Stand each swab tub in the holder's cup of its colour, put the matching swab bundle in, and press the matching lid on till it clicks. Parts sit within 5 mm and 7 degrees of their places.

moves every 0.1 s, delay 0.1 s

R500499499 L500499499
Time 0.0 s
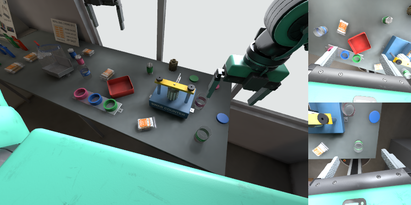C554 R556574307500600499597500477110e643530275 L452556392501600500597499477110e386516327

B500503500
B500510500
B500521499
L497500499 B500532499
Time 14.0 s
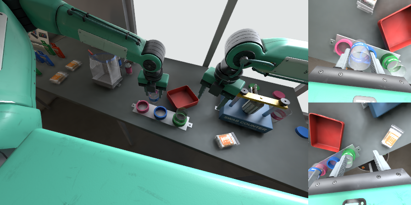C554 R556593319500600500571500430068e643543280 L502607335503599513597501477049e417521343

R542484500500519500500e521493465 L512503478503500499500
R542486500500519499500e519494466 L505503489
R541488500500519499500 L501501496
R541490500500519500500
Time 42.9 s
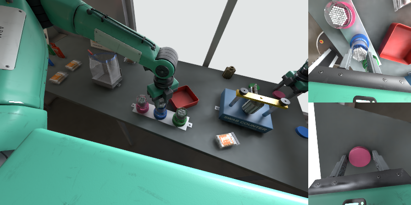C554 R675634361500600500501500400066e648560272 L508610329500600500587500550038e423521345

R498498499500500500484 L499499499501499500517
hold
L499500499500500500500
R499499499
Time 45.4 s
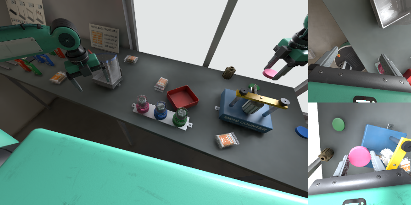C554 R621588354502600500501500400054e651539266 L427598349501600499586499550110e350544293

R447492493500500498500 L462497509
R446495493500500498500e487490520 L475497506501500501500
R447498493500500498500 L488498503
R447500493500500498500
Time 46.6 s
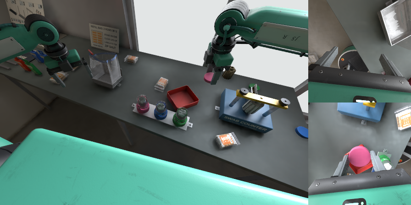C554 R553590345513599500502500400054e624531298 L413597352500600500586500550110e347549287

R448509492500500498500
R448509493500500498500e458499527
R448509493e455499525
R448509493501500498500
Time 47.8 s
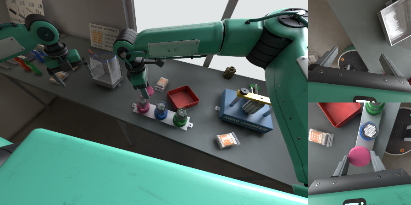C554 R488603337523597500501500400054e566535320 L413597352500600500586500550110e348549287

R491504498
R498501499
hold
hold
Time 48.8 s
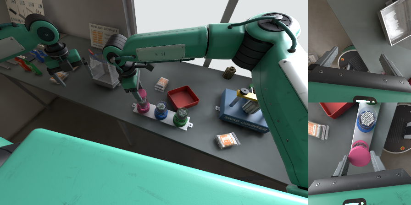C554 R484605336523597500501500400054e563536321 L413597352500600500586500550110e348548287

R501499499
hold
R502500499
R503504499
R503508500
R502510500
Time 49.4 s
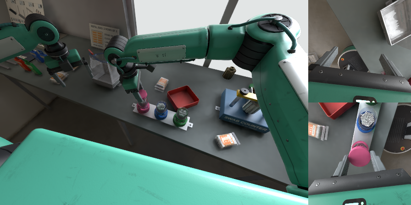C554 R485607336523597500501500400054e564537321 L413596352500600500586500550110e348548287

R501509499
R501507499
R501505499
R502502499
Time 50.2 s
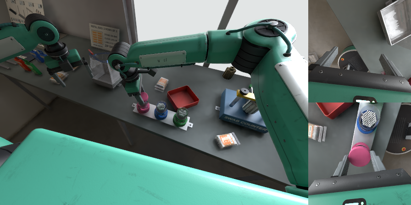C554 R486611336522598500501500400054e565540321 L413597352500600500586500550110e348548287

R502502499500500512500
R502503499501500515500
R501503499501500515500
R500503498500500509500
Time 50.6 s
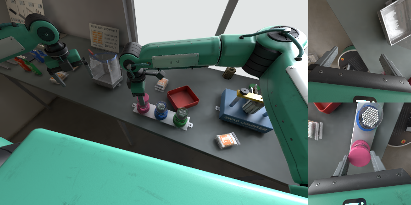C554 R486613336503600500501500400054e576544321 L413596352500600500586500550110e347548287

R499503499 L500499499
R499506499
R501508499
R502510499
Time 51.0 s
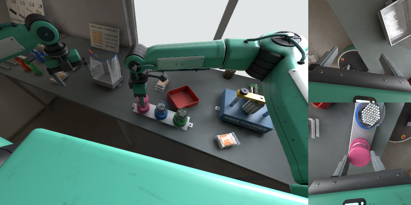C554 R486614336500600500501500400054e578546321 L413597352500600500586500550110e348549287

R502514499
hold
R502512499
R502506499
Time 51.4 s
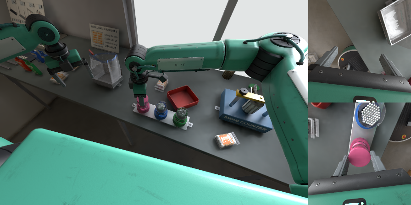C554 R485614337499600501501501400054e577546322 L413597353500600500586500550110e347549288

R502501499
hold
R502501498
hold
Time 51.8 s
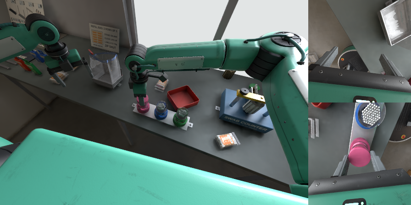C554 R485614336499600500501500400054e578546321 L413596352500600500586500550110e348548287

hold
R501499499500500500500
hold
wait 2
R501499499500500500518
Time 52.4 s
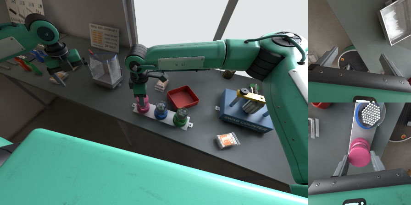C554 R485614336499600500501500400054e578546321 L413596352500600500586500550110e347548287

R501500499
R502500499500500499500
hold
hold
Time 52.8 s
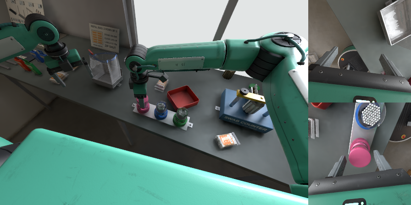C554 R486614336500600500501500400072e577546321 L413596352500600500586500550110e347548287

hold
R501499498
R504491498
R509481497
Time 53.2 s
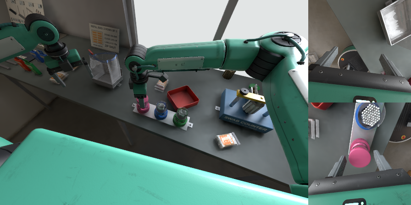C554 R486613336500600500501500400072e578545321 L413597352500600500586500550110e347548287

R522474495
R537473492
R548477490
R553481490
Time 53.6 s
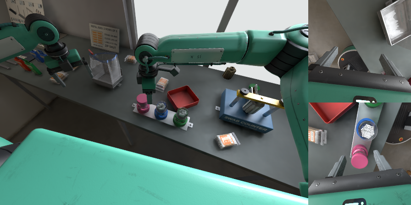C554 R500603334500600501501501400072e592539317 L413596352500600500586500550110e348548287

R554485490
R554488489
R555489489
R555488489
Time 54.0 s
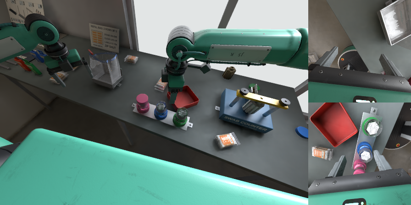C554 R522597330500600500501500400072e614537307 L413597352500600500586500550110e347549287

R555488489e545496467
R554489489e544497464
R554489489e541499462
R555488489e539500459
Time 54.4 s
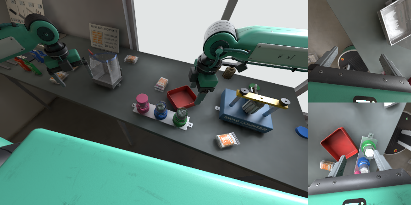C554 R545592326500600500501500400072e633536291 L413596352500600500586500550110e347549287

R555488489e537502457
R555490489e533503456
R555491489
R555492489
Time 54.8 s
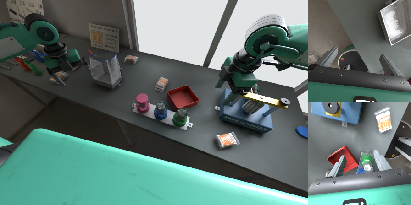C554 R568588322500600500501500400072e648537272 L413596352500600500586500550110e347549287

R555494489
R555496489
R555497489e517507455
R556498489
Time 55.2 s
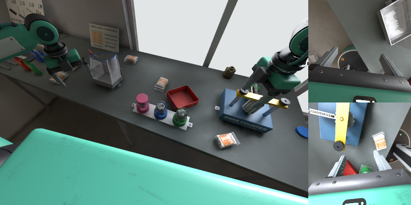C554 R592586318500600500501500400072e657541251 L413596352500600500586500550110e347549287

R556499489
R555500488
R555499488
R555500489
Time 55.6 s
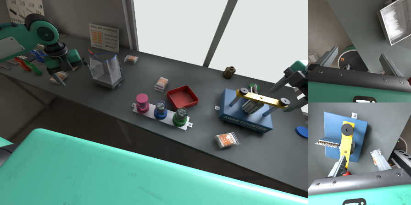C554 R615586314500600500501500400072e661546233 L413596352500600500586500550110e347549287

R555502489
R554505490500500500503
R553511490
R551517490
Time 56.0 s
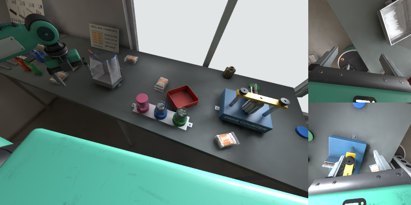C554 R638589311499600500501500400075e662550221 L413596353500600500586500550110e347549287

R549524490
R545530491
R541536492
R537540492
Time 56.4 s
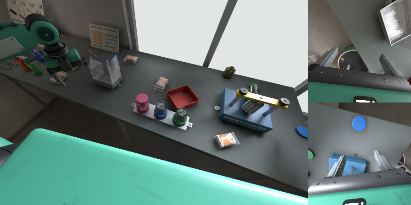C554 R658601307499600500501500400075e661553213 L413596353500600500586500550110e347549287

R534541493
R532540494
R524533495
R515524496
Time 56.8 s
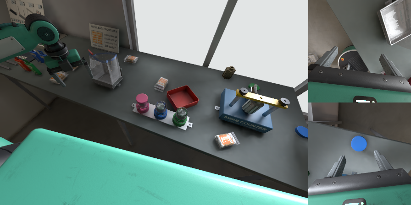C554 R671618305499600500501500400075e661555212 L413596353500600500586500550110e347549287

R506512498
hold
hold
hold
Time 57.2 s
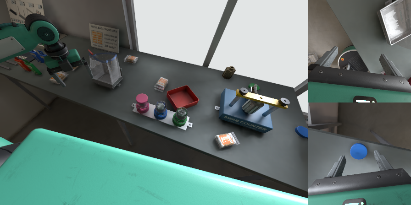C554 R673622305500600500501500400075e661555212 L413596353500600500586500550110e347549287

hold
hold
hold
R499498500
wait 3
R497505500
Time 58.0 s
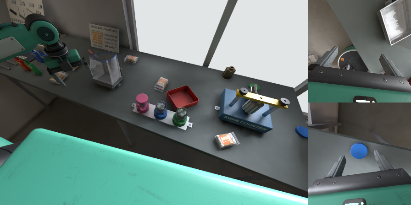C554 R673621305500600500501500400075e661555212 L413596353500600500586500550110e347549287

R495511501499500500500
R496518502e501498508 Le502499501
R497522501
R498520501
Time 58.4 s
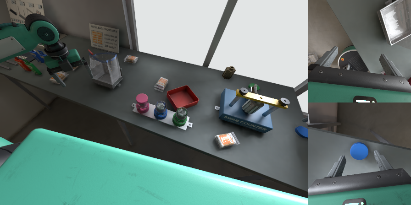C554 R671627305500600499501499400075e662555214 L413596353500600500586500550110e347548287

R499517499500500500490
R500510499
R500504499
hold
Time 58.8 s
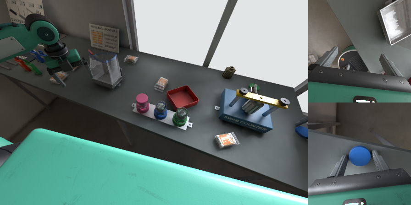C554 R671634306500600499501499400065e662556215 L413596353500600500586500550110e347549287

hold
R499499499501500499484
hold
R500500499500500500500
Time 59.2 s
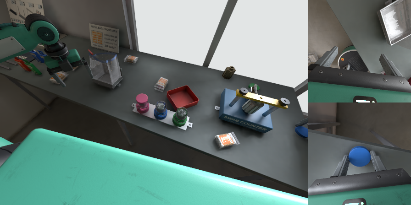C554 R671634306500600500501500400054e662556215 L413596353500600500586500550110e347549287

R500500499
R500500499500500500494
hold
hold
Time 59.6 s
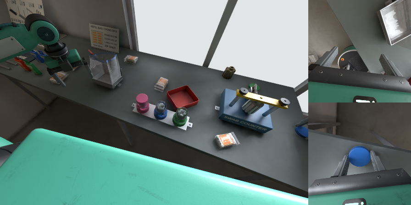C554 R671634306500600500501500400054e662556215 L413596353500600500586500550110e347549287

hold
R500498499
R499490499
R498478500
R492464500
R486454501
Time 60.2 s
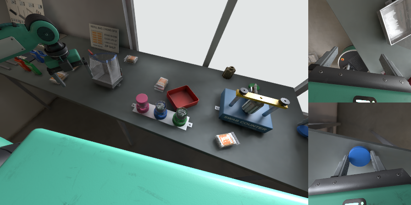C554 R670628306500600500501500400054e661555213 L413596353500600500586500550110e347549287

R478451502
R473452503
R469454504
R466456504
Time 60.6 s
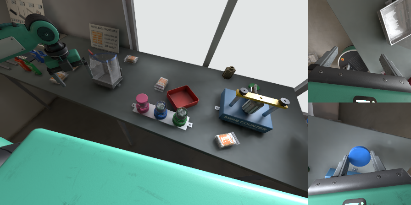C554 R661608307501600500501500400054e661553213 L413596353500600500586500550110e347549287

R461459505
R458463506
R455470506e500490519
R451476506500499500500e500489522
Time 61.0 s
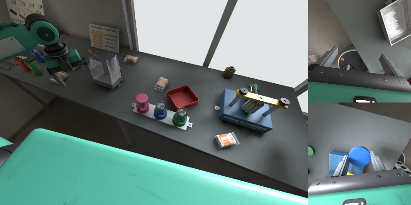C554 R645591309501600500501500400054e662550219 L413596353500600500586500550110e347548287

R449482507500499498500e500489525
R447489507500500498500e499491529
R446494507500500498500e497490534
R446498507500500498500e495490538
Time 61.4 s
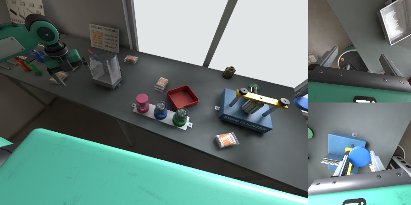C554 R623585312503600500502500400054e661546231 L413596353500600500586500550110e347549287

R446499508500500498500e493488541
R445500508500500498500
R446499507500500498500
R446500507500500498500
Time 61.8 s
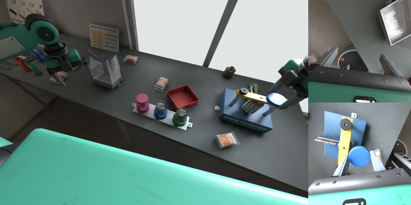C554 R600585315507600500502499400054e657541249 L413596352500600500586500550110e347548287

R446502507501500498500e480488550
R446503507501500498500e476487551
R447505507500500498500e471488552
R447507507500500498500
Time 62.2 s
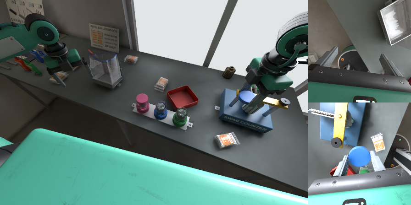C554 R577586318511599500502500400054e648536271 L413597352500600500586500550110e347549287

R447509507500500498500
R447510507501500498500
R448512507501500498500
R448513506500500498500e455496543
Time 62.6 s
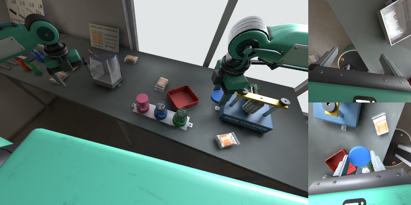C554 R554590322515599500501500400054e631534292 L413597352500600500586500550110e347549287

R449513507500500498500e452498540
R448512507501500498500
R449513506501500498500
R449513506500500498500
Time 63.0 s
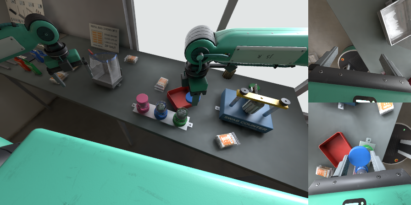C554 R532596325519598500501500400054e610533308 L413596352500600500586500550110e347548287

R450514506500500498500
R453514506500499498500
R464513504
R477511502501500500500
